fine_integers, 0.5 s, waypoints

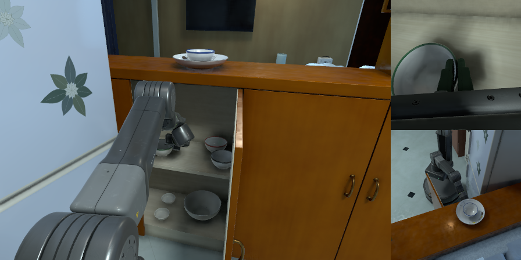R 535 739 58, 15 80 -58, 92 -33 -22, 5. Camera 72 -262 634, 46 78 -41, 86 -50 1
53467,73942,5825,-19673,-12193,-8122,529

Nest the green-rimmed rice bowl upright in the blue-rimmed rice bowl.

53455,73953,8845,-19653,-12170,-8132,0
